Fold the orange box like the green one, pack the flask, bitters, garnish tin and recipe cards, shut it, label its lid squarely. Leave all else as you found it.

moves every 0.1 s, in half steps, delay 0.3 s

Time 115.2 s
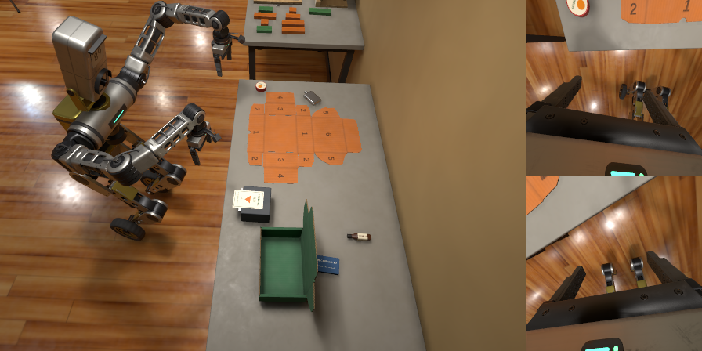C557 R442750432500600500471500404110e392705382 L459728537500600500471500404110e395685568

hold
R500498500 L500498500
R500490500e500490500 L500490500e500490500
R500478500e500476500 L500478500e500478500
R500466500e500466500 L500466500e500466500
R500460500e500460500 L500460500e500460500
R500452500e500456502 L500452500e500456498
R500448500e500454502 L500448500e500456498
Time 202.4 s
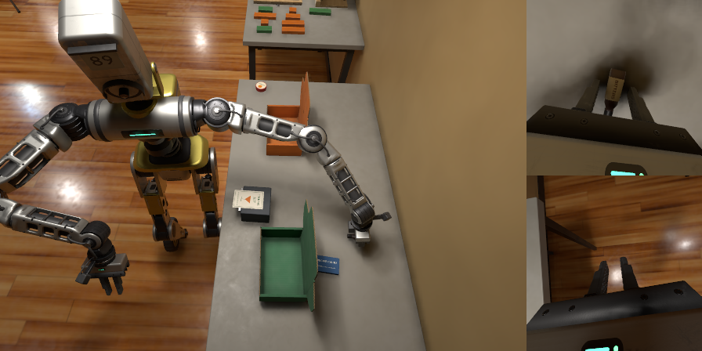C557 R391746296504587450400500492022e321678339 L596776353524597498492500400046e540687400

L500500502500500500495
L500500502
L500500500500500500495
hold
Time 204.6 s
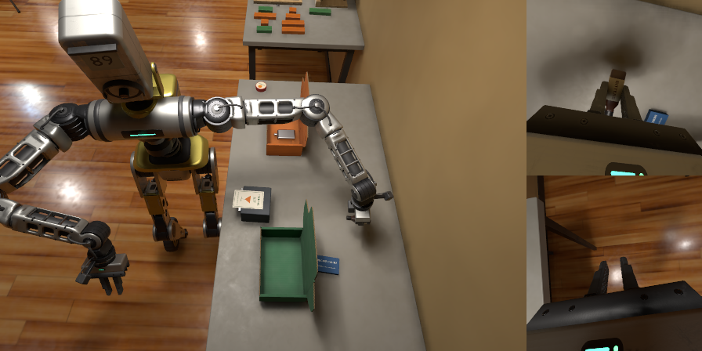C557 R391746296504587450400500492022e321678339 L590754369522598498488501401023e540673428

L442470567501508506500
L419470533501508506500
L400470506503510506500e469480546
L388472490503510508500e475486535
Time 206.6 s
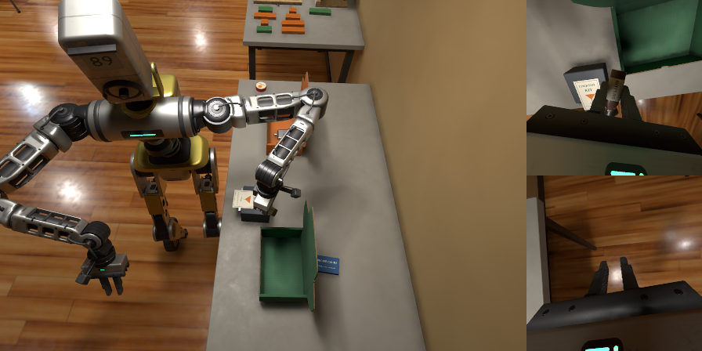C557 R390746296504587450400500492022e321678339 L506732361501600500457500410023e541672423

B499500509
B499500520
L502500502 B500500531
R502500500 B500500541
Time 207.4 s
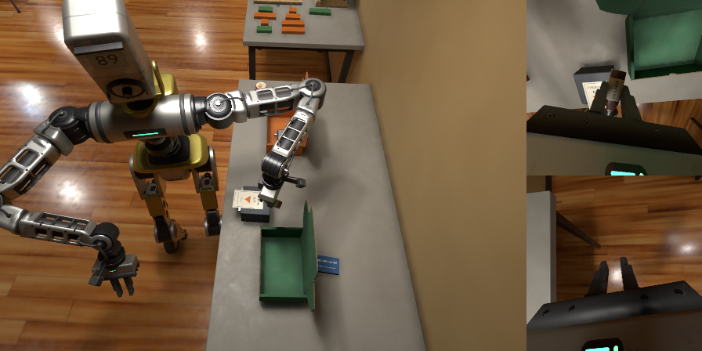C557 R401746295508587451401500483022e328678331 L511732369501600500465500406023e540672435

B500500575
B499500578
B499500580
B500500581
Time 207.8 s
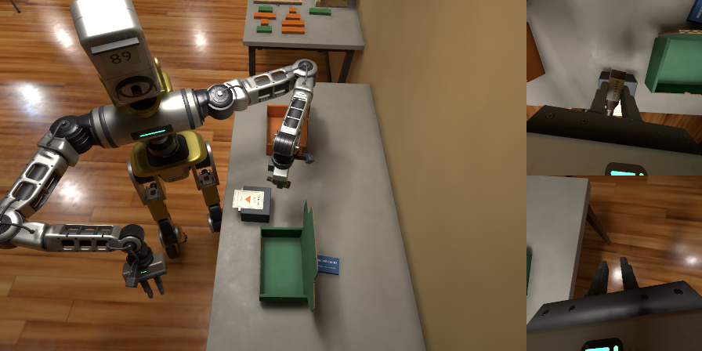C557 R426746295518587453406500465022e347678317 L519732390501600500484500401023e535672460

B500500579
R502500500 B500500576
B500500572
B500500566
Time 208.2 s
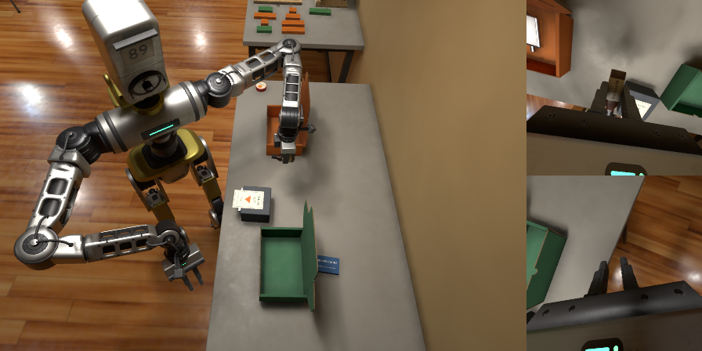C557 R455746303528587459417500444022e373678305 L523732417501600500508500400023e522672489

R498500500 B499500559
B499500551
L500498500 B500500543
R500500498 B500500533
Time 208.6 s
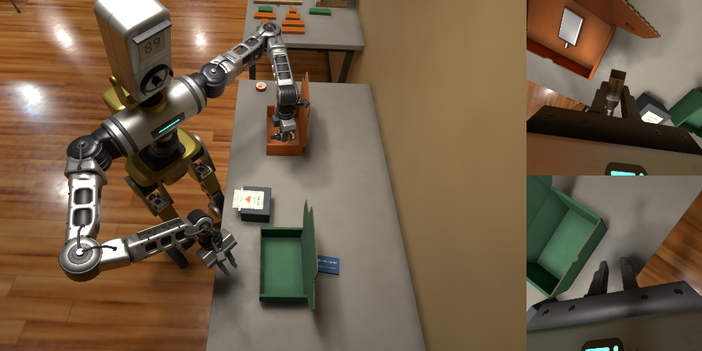C557 R480746316536587466431500427022e400678300 L521732441501600500529500404023e505672511

L502500498 B500500523
R498500498 L500500498 B500500512
L500500498
R498500498 L500500498500502502500
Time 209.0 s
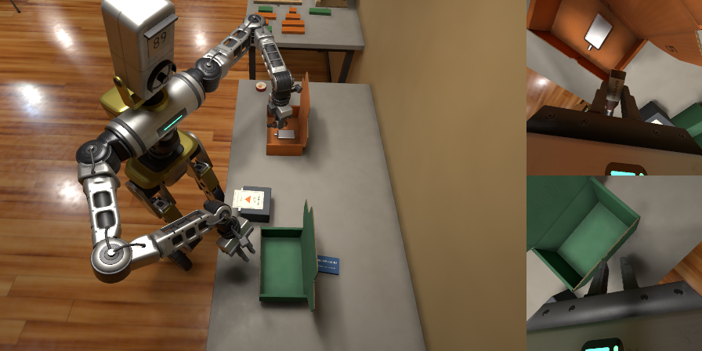C557 R494746326541587471442500418022e417678300 L517732456501600500542500409023e490672524

hold
L500500500500500500500
hold
hold
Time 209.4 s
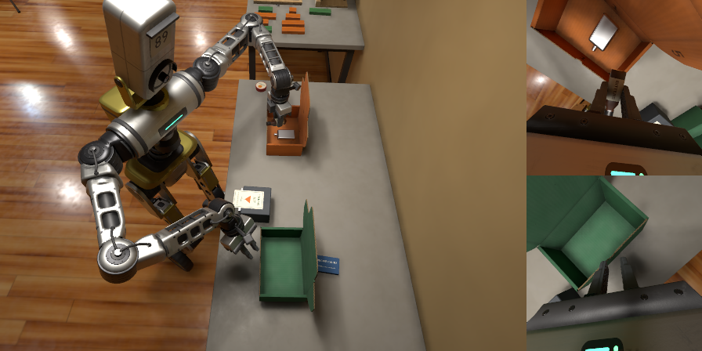C557 R495746327541587472443500418022e418678300 L517732457500600500543500410023e490672524

L525534510502524486500
L550568521504548474500
L559582526506558469500
L555574524508554469500
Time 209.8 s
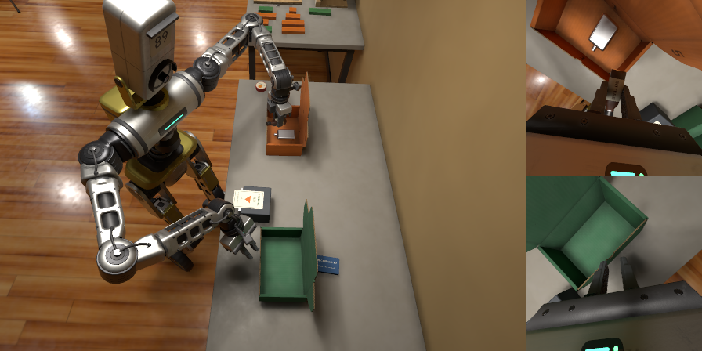C557 R495745327541587472444500417022e418678300 L519735458504600500537499407023e490672524

L534546515507536479500
L514516504
hold
hold
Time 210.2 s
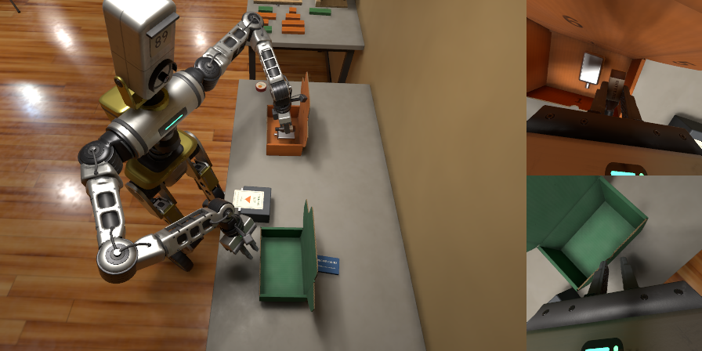C557 R495746327541587472444500417022e418678300 L530750463523597500502500400023e490671525

hold
hold
hold
L502500498
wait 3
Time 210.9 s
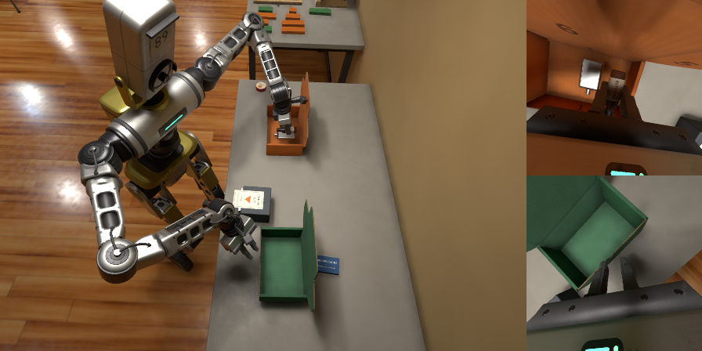C557 R495746327541587472443500418022e418678300 L530750463524597500501500400023e490671524

L503532496
L503564494
L503576494500502500500
L502570498
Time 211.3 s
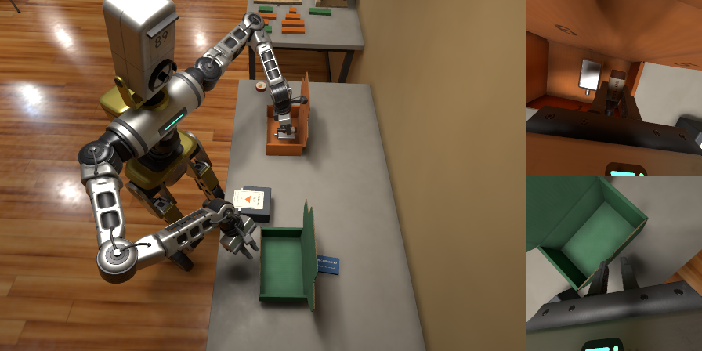C557 R495745327541587472444500417022e418678300 L530750462524597500501500400023e490671524

L500568500
L498562500
L500546500
L500530500
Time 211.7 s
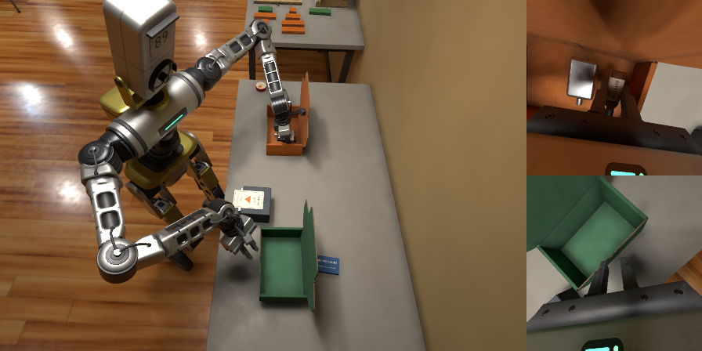C557 R495745327541587472444500417022e418678300 L531766461524597500500500400023e496676521

hold
hold
hold
L500502502500500500510
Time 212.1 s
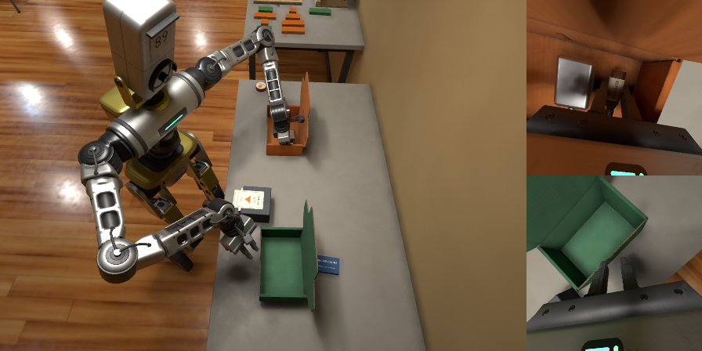C557 R495745327541587472444500417022e418678300 L531775461524597500500500400023e500681517

hold
L500498500
L500480498
L500460498
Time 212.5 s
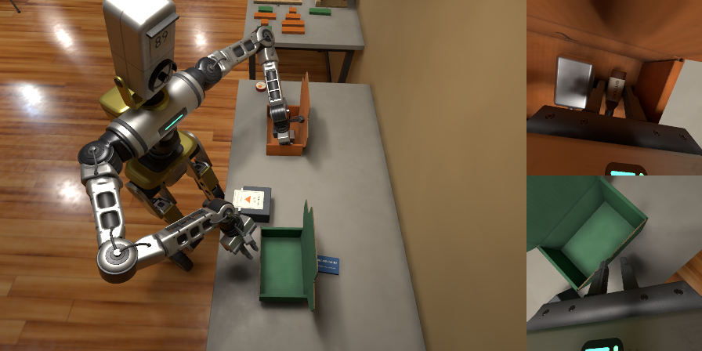C557 R495746327541587472443500417022e418678300 L531776461524597500500500400033e500681518

L500442500
L500428500
L500418500
L500420500
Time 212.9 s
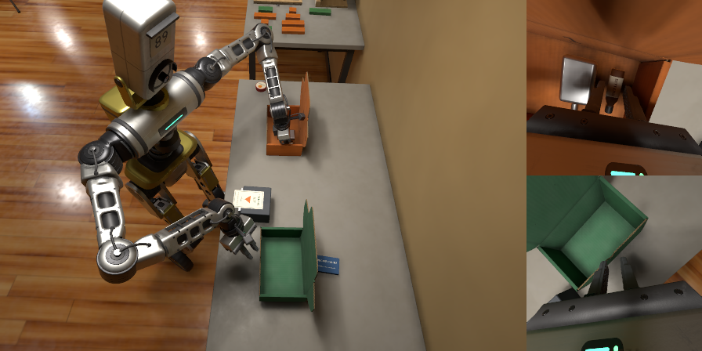C557 R495746327541587472443500417022e418678300 L531768461524597500500500400033e497677520

L500450500
L500482500
hold
hold
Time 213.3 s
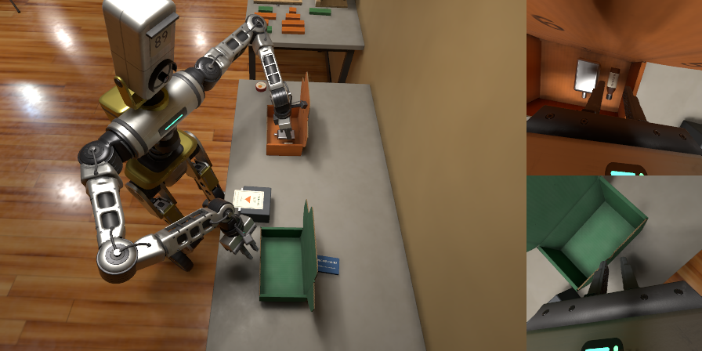C557 R495746327541587472443500417022e418678300 L531753461525597500500500400033e493673523

L487498547501514504540e459478520
L475494593505528507540e416454539
L466490614505534507531
L466490614507536509500
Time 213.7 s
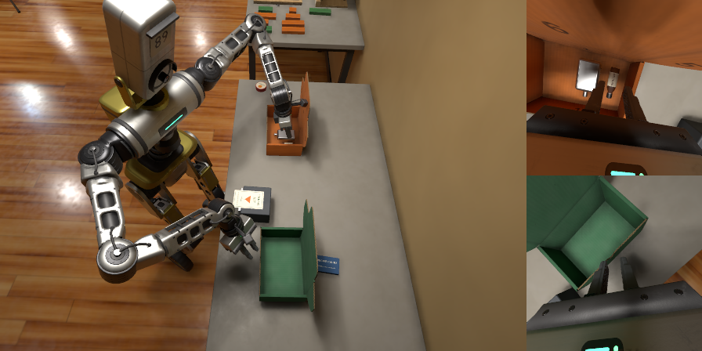C557 R495746327541587472443500418022e418678300 L531752462524597500498500400036e492672523

L468490613507536509500
L468492613507536509500e423452505
L468492615507536507500e429462500
L468492615507536507500e438470497
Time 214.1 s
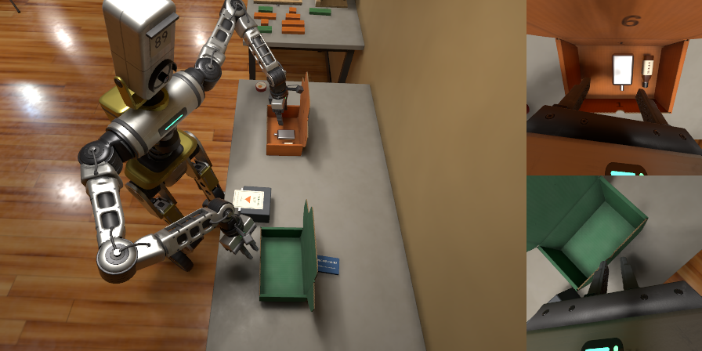C557 R495746327541587472444500417022e418678300 L523750489517599499471504404082e468657531

L466496612505536509500e448478497
L464502610505536509500e458490498
L460510610505536509500e464502501
L457516607503536508500e467514503
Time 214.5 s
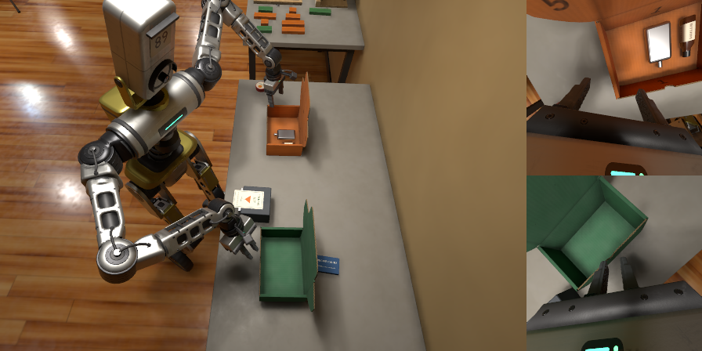C557 R495745327541587472444500417022e418678300 L517749511512599499450506414082e457651531

L457520607503536508500e471522506
L456520609503538508500
L457520607503538508500
L460518599503534506500
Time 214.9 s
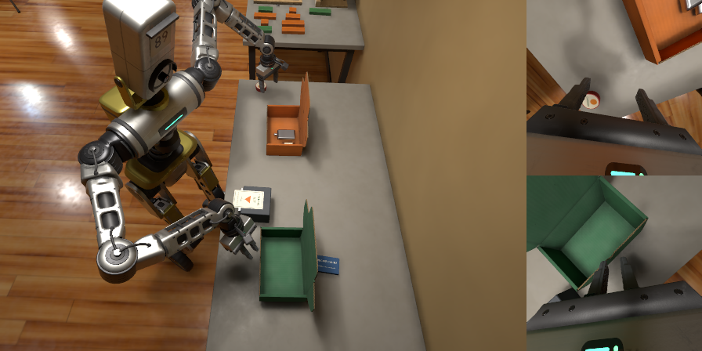C557 R495746327541587472444500417022e418678300 L507752537505600499427503432082e447653531

L473512561501522504500
L491504521
hold
L502500500502500500500
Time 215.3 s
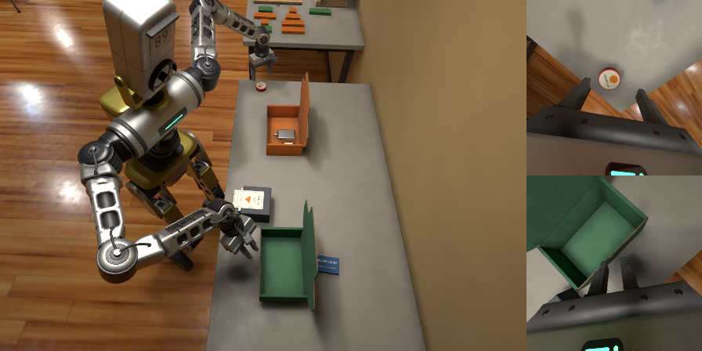C557 R495745327541587472444500417022e418678300 L499755557500600499413500450082e445660533

L500500500
hold
L502506500
L503536508
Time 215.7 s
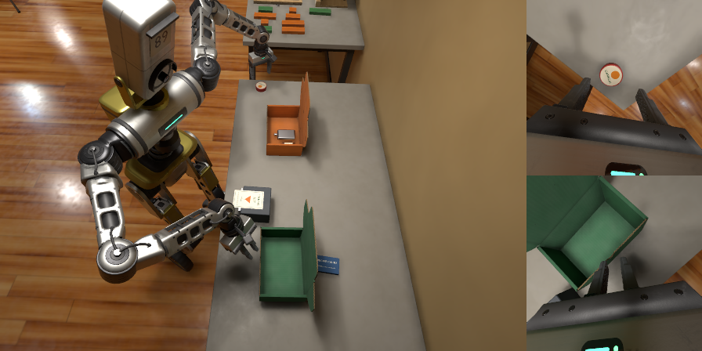C557 R495746327541587472443500418022e418678300 L499756557500600500413500451082e445659533

L504570515
L504580513
L503572506
L499556504
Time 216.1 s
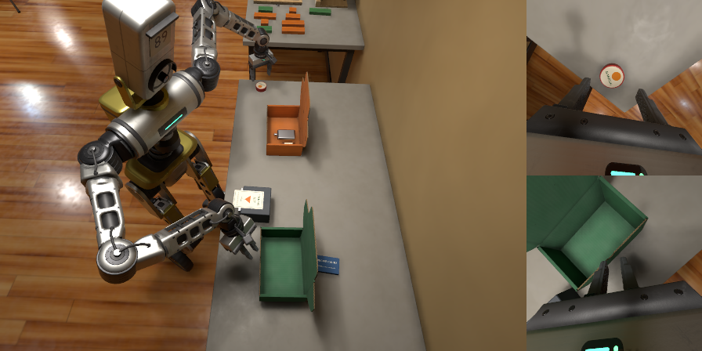C557 R495746327541587472444500417022e418678300 L500763558500600500413500451082e448664534

L500540502
L500522500
hold
hold
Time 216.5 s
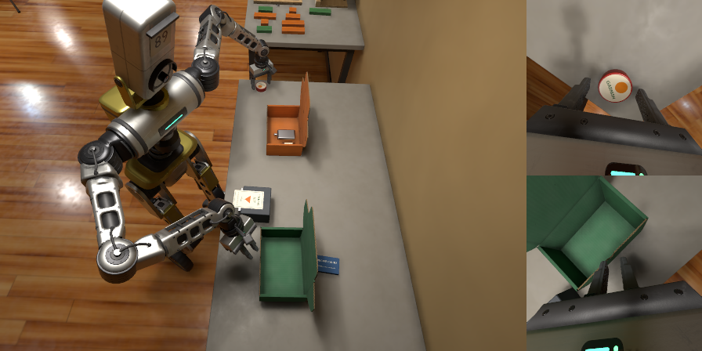C557 R495745327541587472444500417022e418678300 L500776560500600500413500451082e453672535

hold
L500500500500500500495
hold
L500500500500500500495
hold
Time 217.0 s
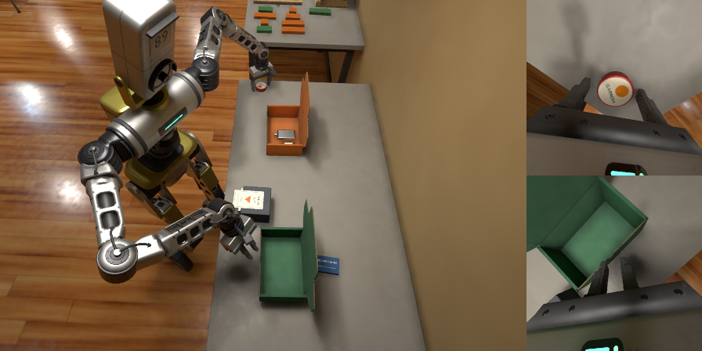C557 R495746327541587472443500418022e418678300 L500777559500600500413500451082e453673535

L500500500500500500495
hold
L500500500500500500495
hold
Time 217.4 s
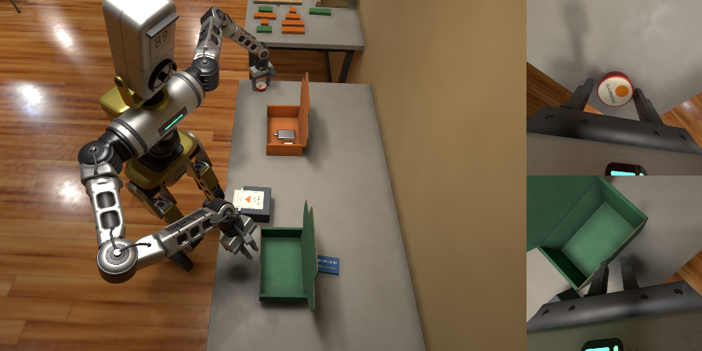C557 R495746327541587472443500417022e418678300 L500777559500600500413500451066e453673535

L500500500500500500495
hold
L500498500500500500495
hold
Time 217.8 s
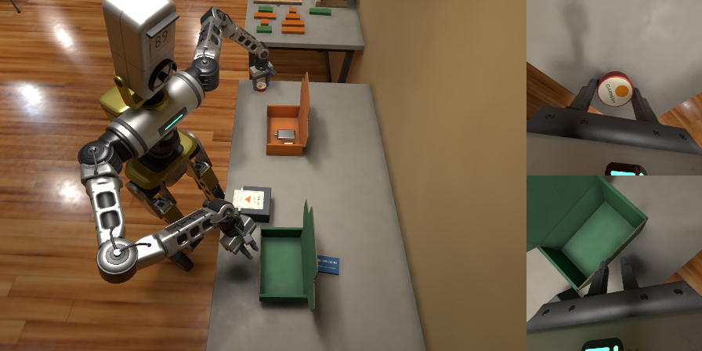C557 R495746327541587472444500417022e418678300 L500777559500600500413500451057e453673535

L500492500500500500495
L500480500
L498462500
L498440500
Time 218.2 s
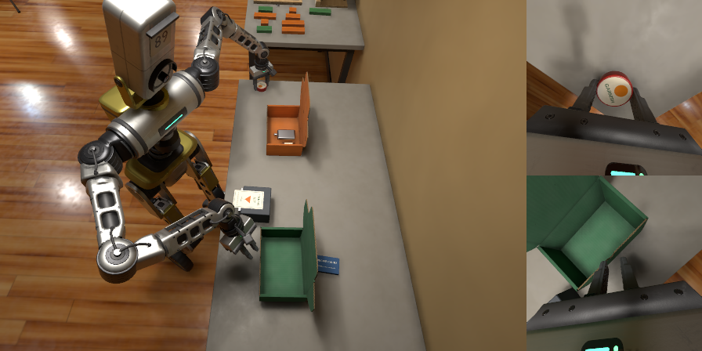C557 R495746327541587472443500417022e418678300 L500776559500600500413500451056e453672535

L504430488500502500500
L512434471500506500500
L526450443500512500500
L539470412500520500500
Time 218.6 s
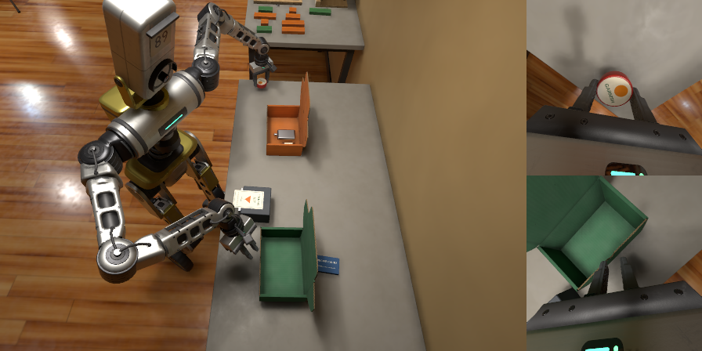C557 R495745327541587472443500418022e418678300 L500766559500600500413500451056e449665534

L547482394500524500500
L550486388498526500500
L548486388498526500500
L548486388500526500500e545504498
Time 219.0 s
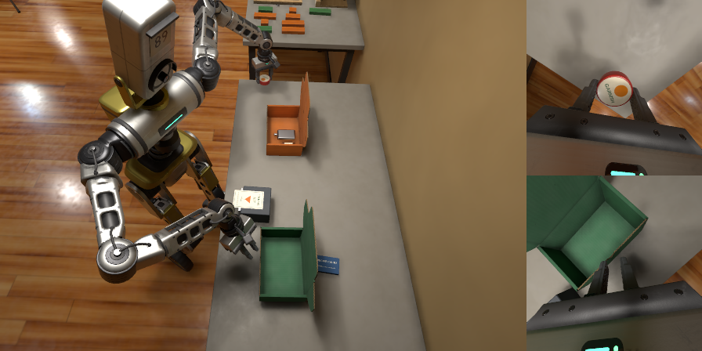C557 R495745327541587472443500418022e418678300 L505757548500600501409500459056e449659533

L548486388500526500500e549512499
L550484388498526500500e555518498
L548484390498524500500e561522494
L548486390500524500500e568526491
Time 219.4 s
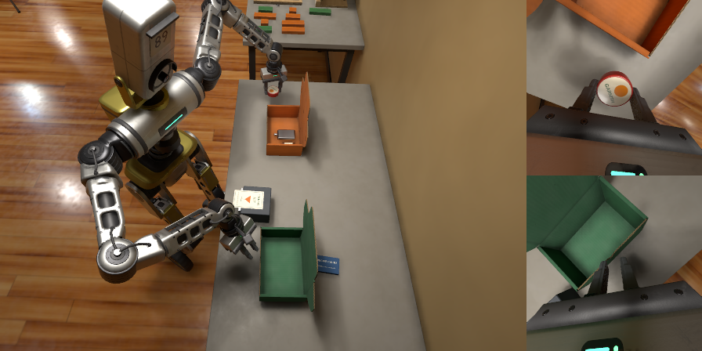C557 R495746327541587472443500418022e418678300 L517754520500600501402500479056e460658532

L538490414500520500500e558526490
L518494458
hold
hold
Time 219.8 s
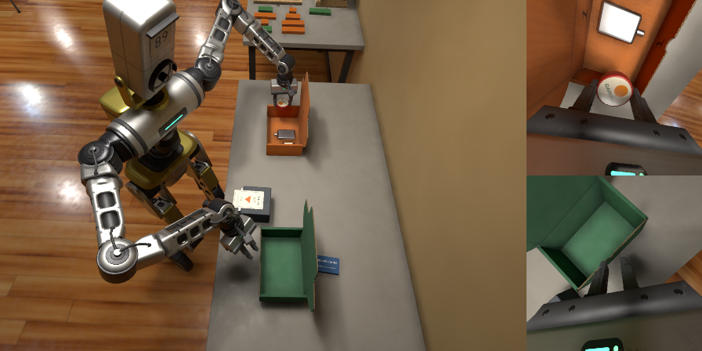C557 R495746327541587472443500418022e418678300 L527751497500600500400500498056e474663530

L500500500
hold
hold
L502534502
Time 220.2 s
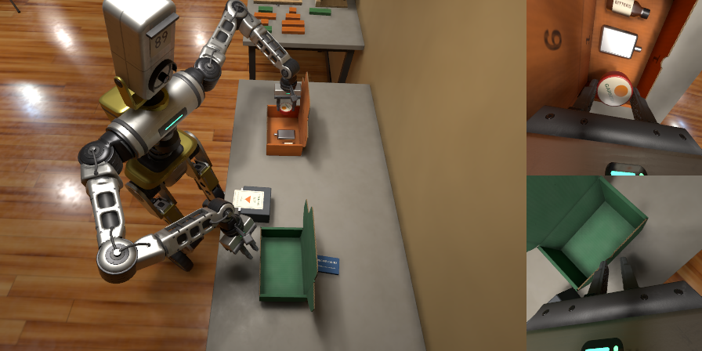C557 R495745327541587472444500417022e418678300 L528750494500600500400500500056e474663530

L501566504
L499576506
L499570504
L500568500
L500564500
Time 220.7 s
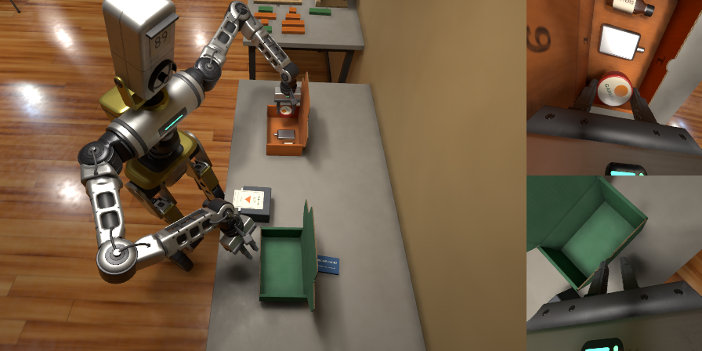C557 R495746327541587472443500418022e418678300 L528757494500600500400500500056e478664529

L500548502
L500528500
L500512500
hold
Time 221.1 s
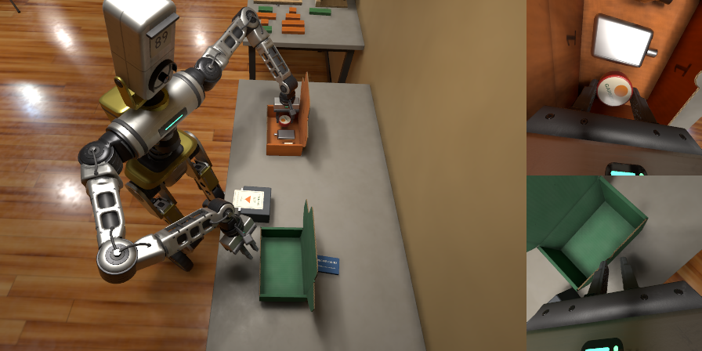C557 R495746327541587472443500417022e418678300 L528772495500600500400500500056e485669527

hold
hold
L500500500500500500514
hold
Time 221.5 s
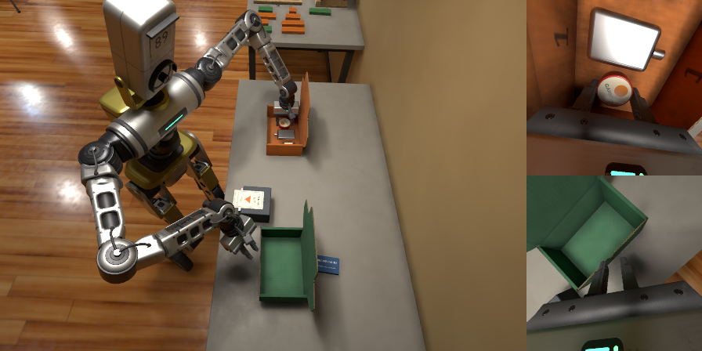C557 R495746327541587472443500418022e418678300 L528776495500600500400500500056e487670526

hold
hold
L500490498
L500472498
L500450500
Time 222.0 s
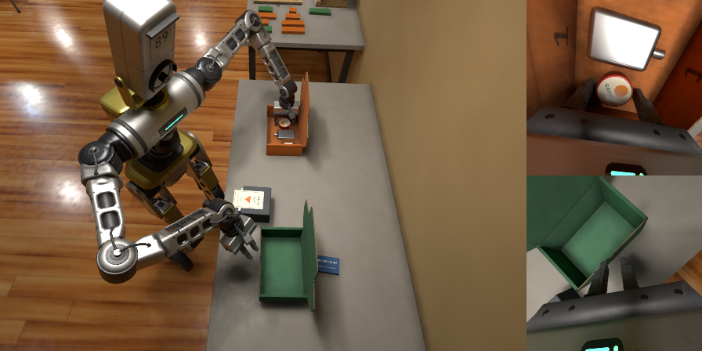C557 R495746327541587472443500417022e418678300 L528776495500600500400500500070e487670526

L500432500
L500420500e453480518
L500414500
L500430500
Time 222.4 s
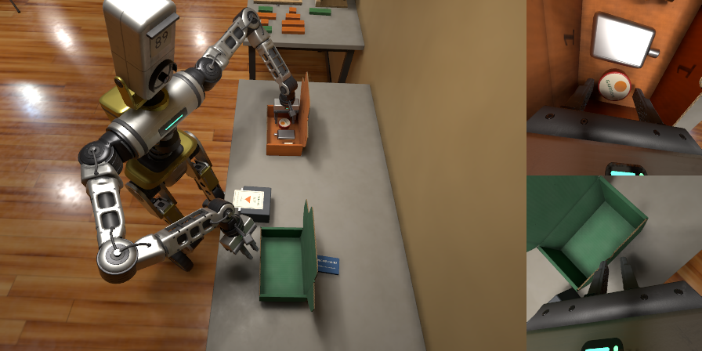C557 R495746327541587472443500417022e418678300 L528768495500600500400500499070e482666528

L498466500
hold
hold
hold
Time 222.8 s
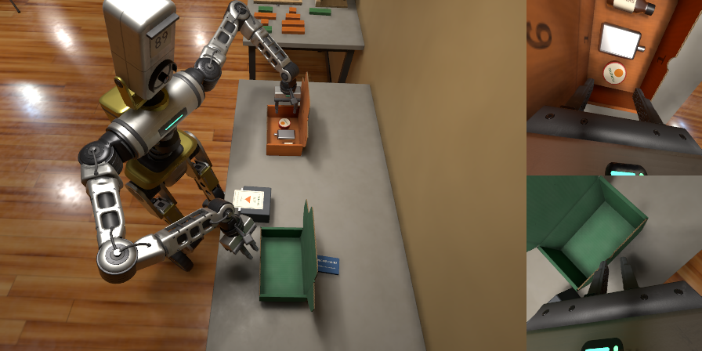C557 R495745327541587472443500417022e418678300 L528753495500600500400500500070e475663530

hold
L488494454500466500500
L477488408500432500500
L469486389500418500500
L469486389500418500500
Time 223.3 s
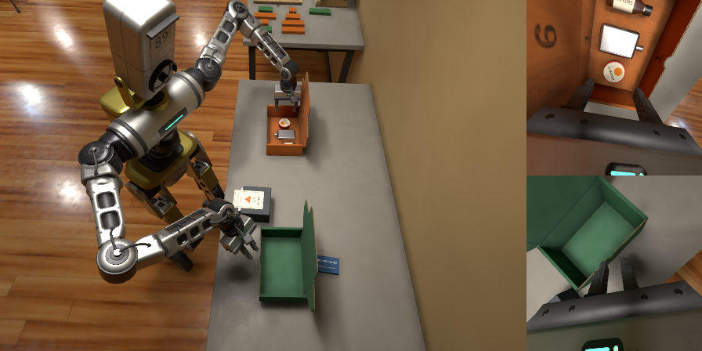C557 R495745327541587472444500417022e418678300 L528753494500600500400500497070e476664530

L469486391500416500500
L469486391500416502500
L477490422500440502500
L491496466500474500500
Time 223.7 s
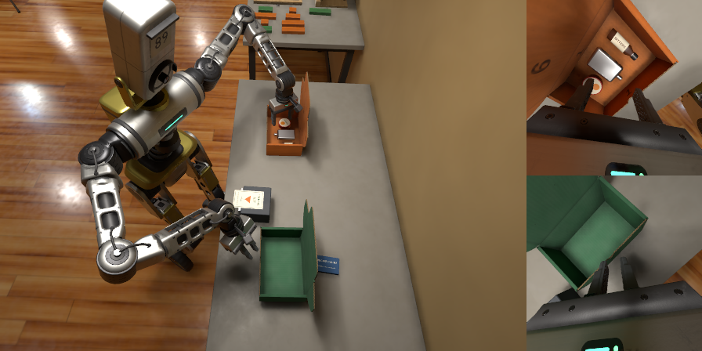C557 R495745327541587472443500418022e418678300 L521749470500600500419501442070e487669526

hold
hold
hold
hold
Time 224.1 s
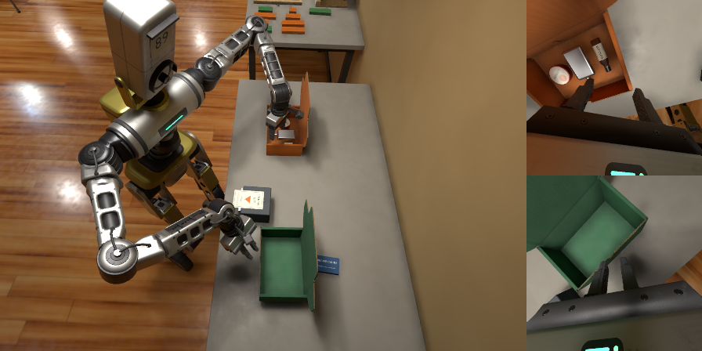C557 R495746327541587472443500418022e418678300 L517748457500600501443501418070e493673522

B500500499
B500500493
B500500483
B500500473
L500500498 B500500463
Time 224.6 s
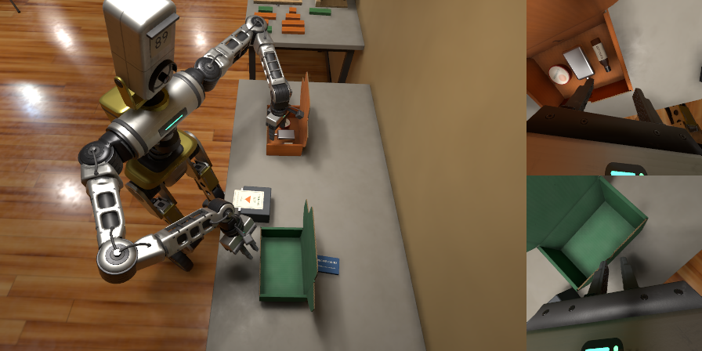C557 R495746327541587472443500418022e418678300 L517748457500600500443500418070e493673522

R498500500 B500500453
B500500445
R498500498 B500500438
L500500498 B500500431
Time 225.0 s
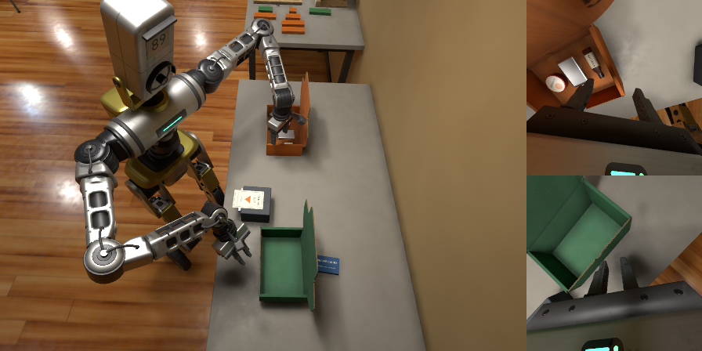C557 R486745320538587468436500423022e404678300 L520748447500600500436500423070e504673512

B500500426
B500500422
B500500420
R498500500 B500500419
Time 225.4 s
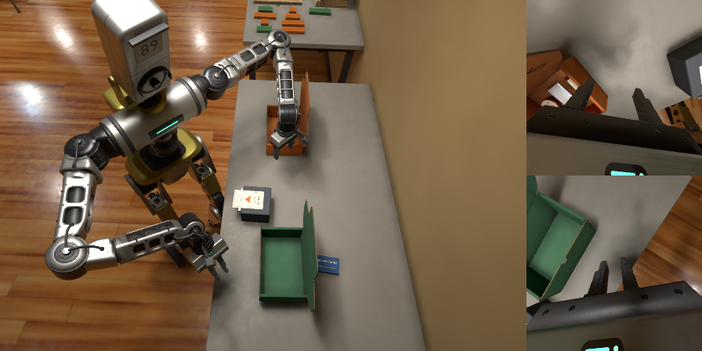C557 R464745307532587461422500437022e379678303 L523748425500600500422500437070e521674491

B500500420
B500500422
B500500425
B500500430
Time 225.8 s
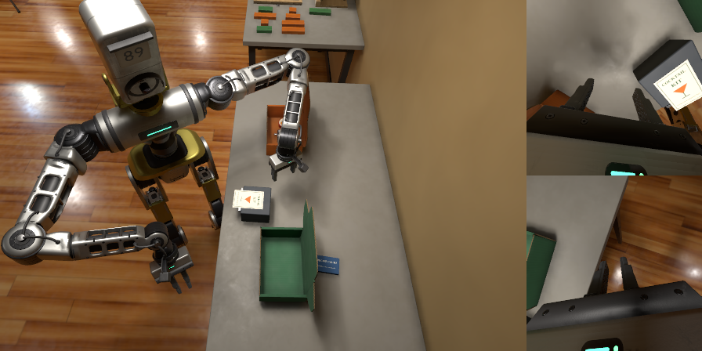C557 R435745297521587455410500457022e351678314 L521748398500600501409500458070e534674463

R502500500 B500500436
B500500443
B500500451
B500500460
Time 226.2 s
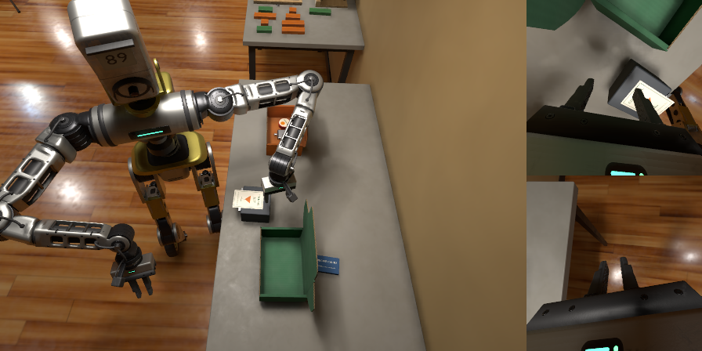C557 R410746295512587452403500476022e334678326 L514748377500600501403500476070e540674442

L502500502 B500500469
R502500500 B500500479
B500500490
L500500502
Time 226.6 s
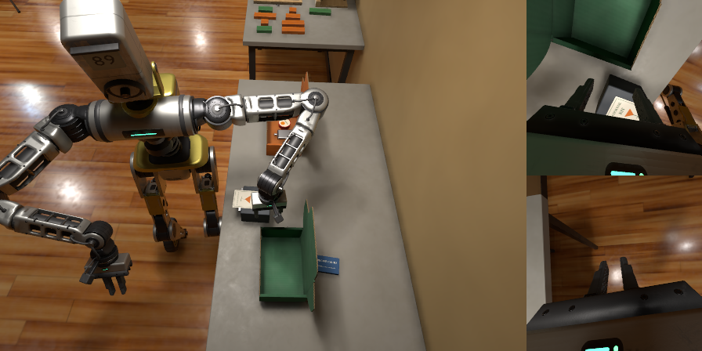C557 R390746297504587450400500492022e319678340 L505748361500600500400500492070e541674419

R502500500
hold
hold
L522462527507486511540
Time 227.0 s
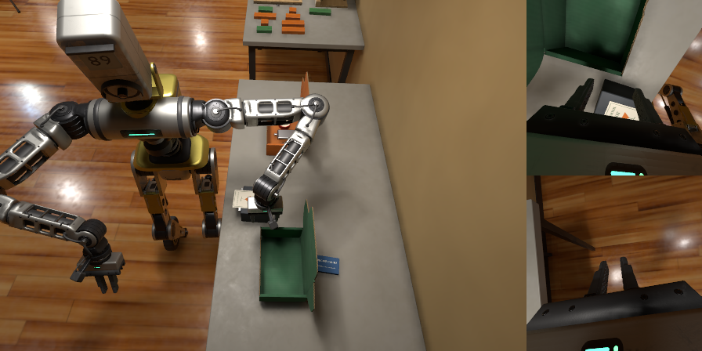C557 R387746297503587450400500495022e318678342 L504748359500600500400500495070e541673417

L545424553511472522500
L548402559509466525500
L545398551503464525500
L553400538493462519500e458478595
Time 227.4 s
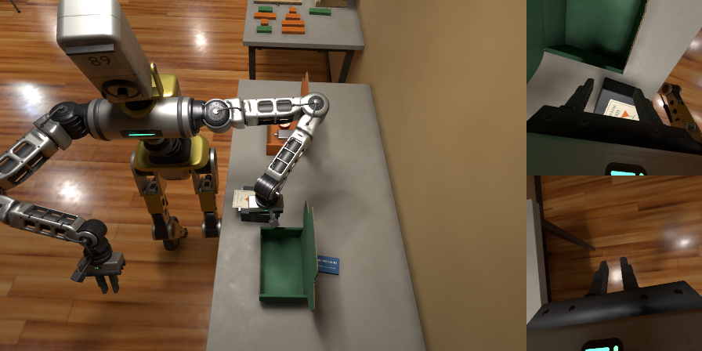C557 R387746297503587450400500495022e318678342 L507742362495600503401495488088e539668427

L569410528487458508500e458490583
L595436515486456488500e468494558
L618466506488458470500
L633492500492464458500
